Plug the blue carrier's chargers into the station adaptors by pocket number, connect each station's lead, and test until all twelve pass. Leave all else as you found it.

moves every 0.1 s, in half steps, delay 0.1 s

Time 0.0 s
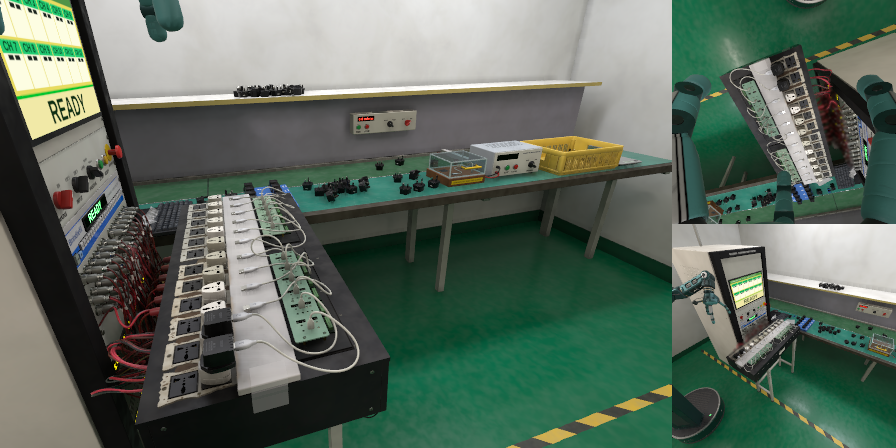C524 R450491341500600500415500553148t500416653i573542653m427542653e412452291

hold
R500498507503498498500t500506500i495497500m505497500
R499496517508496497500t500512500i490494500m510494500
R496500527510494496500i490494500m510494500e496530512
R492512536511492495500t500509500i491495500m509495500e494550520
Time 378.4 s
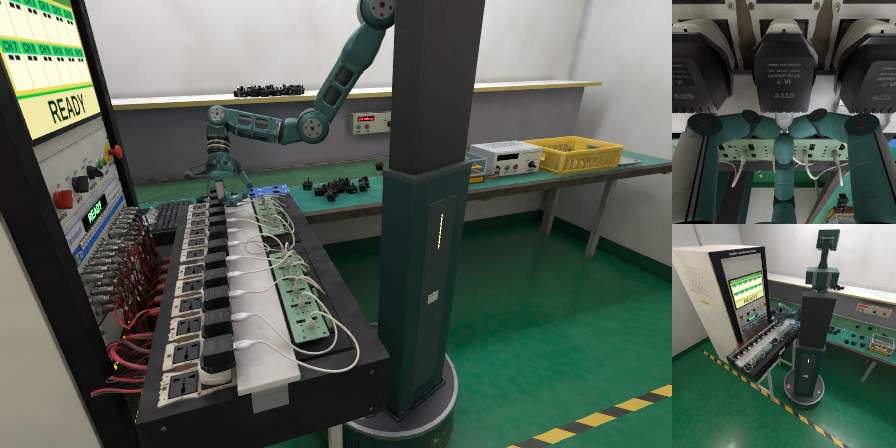C524 R424594496520598506521490597005t500487638i512507638m494504634e482542513

hold
Rm498501502
Rt500500499i499500499m496503502
Rt500496499i503502499m492505502
Rt500493499i505503498m490506502
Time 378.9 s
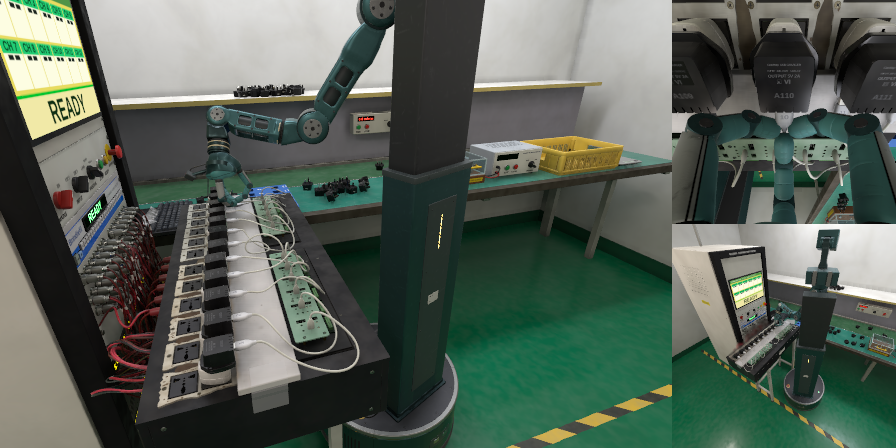C524 R424594496520598506521489597007t500487637i512507638m493504634e482542513

Rm490506502
Rm492504502
Rm497502501
hold
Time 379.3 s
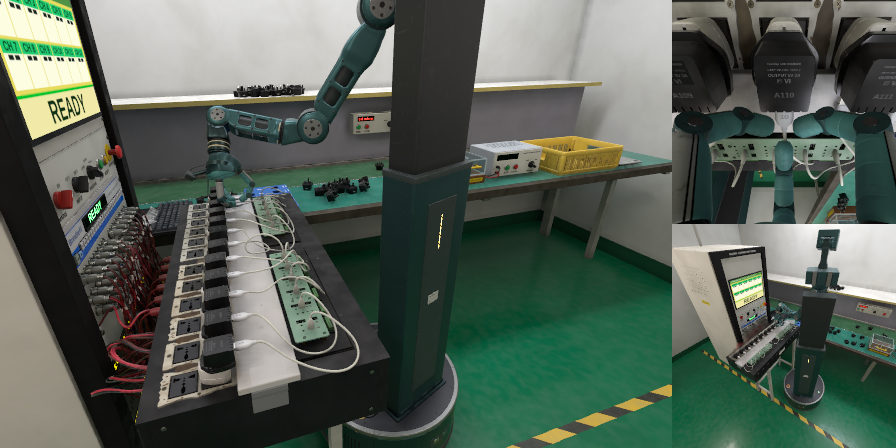C524 R424594496520598506521490597023t500480637i516509636m482510637e482542513

Ri500500501m501499500
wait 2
R501496502
R502490503
R504482507499500503500
R505476516499500506500
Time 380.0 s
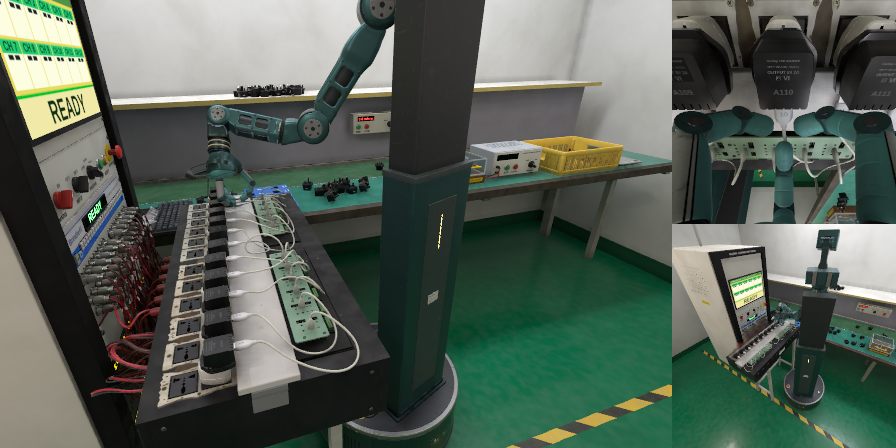C524 R425593497520598506521490597022t500480637i517510637m483510637e483542513

R509478532496500509500
R509486551495500515500
R510494565494500520500
R509500566494500520500
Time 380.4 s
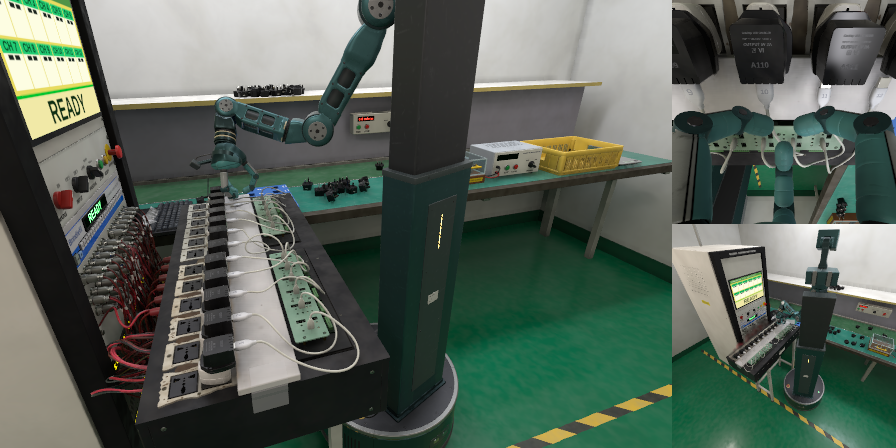C524 R426589505511599503521494598022t500480637i517510637m483510637e489546518

R507502552495500515500
R504500533496500509500
R501500516499500506500
hold
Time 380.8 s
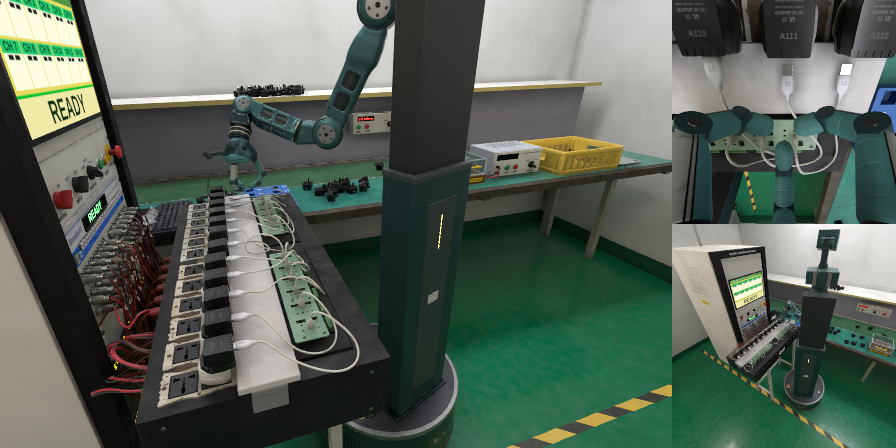C524 R427589514500600500522500598022t500480637i517510637m483510637e494548521

hold
hold
R496508498501500497500
R492516498498500494500
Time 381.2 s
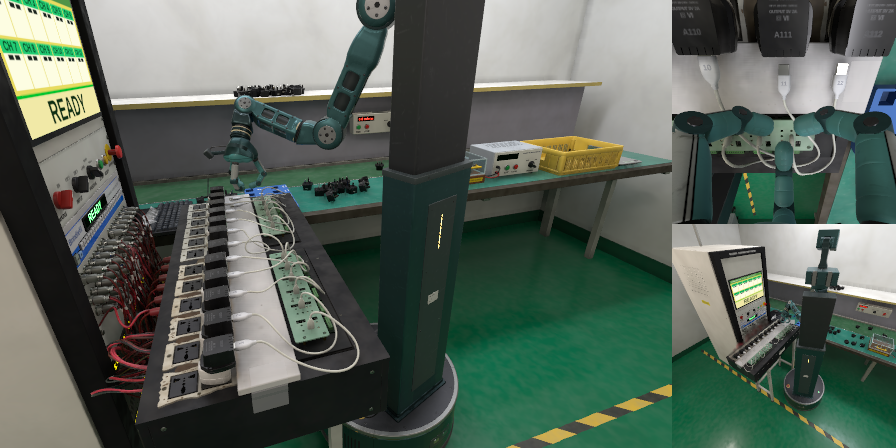C524 R427589514500600500522500598022t500480637i517510637m483510637e494548521

R485528495497500492500
R482536495496500490500
R485538495496498490500
R488532496498498494500
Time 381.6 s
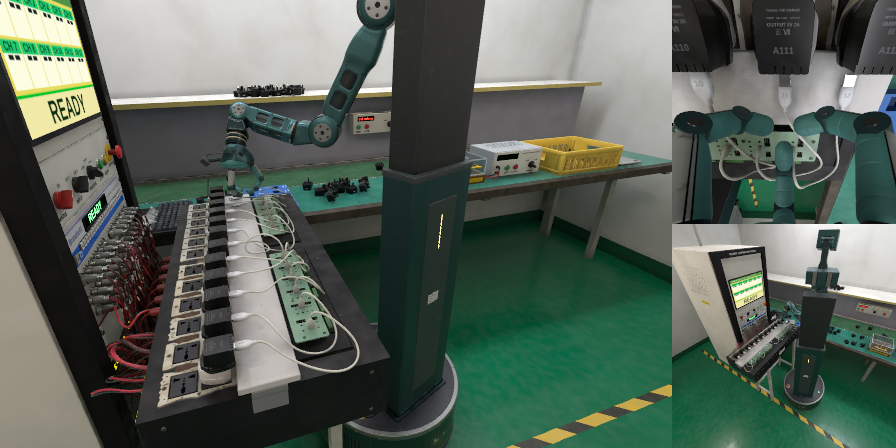C524 R424596513507600498522500598022t500480637i517510637m483510637e488545521

R492526498
R496522498500500500500
R499516498
R500510500
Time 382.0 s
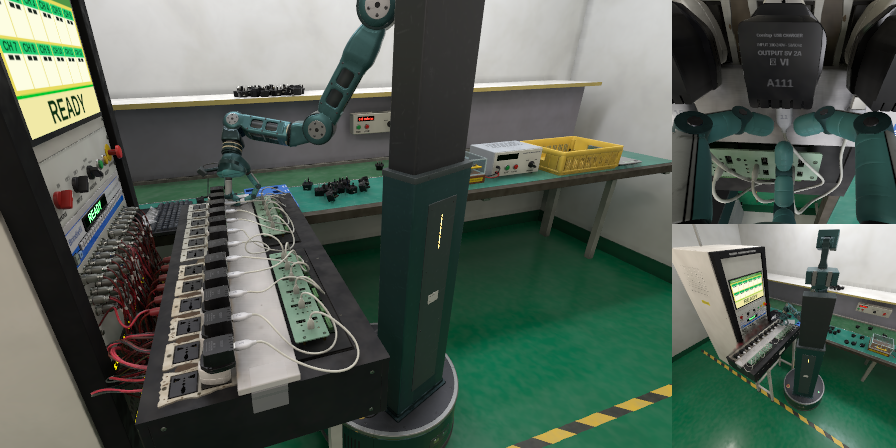C524 R423601513509600498521500598022t500480637i517510637m483510637e487544521

R498506501
hold
hold
hold
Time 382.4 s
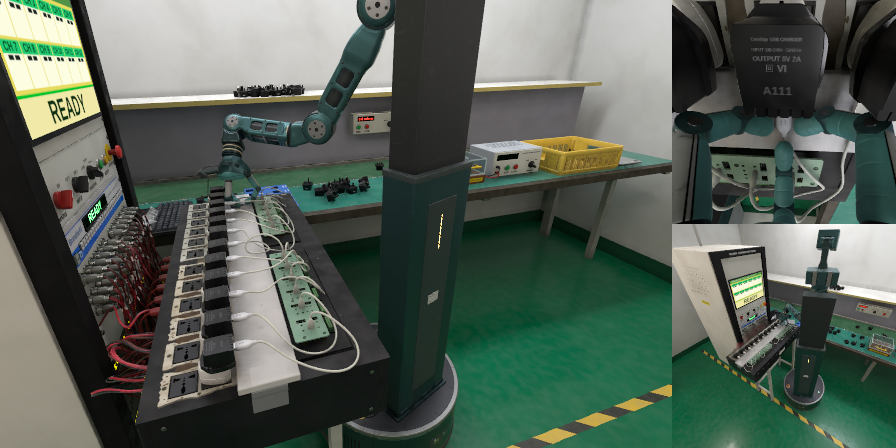C524 R422602513509600497521501598022t500480637i517510637m483510637e486544522

Rt500501499i499499499m501499499
Rt500503499i496498498m504498498
hold
Rt500502499i497498498m503498498
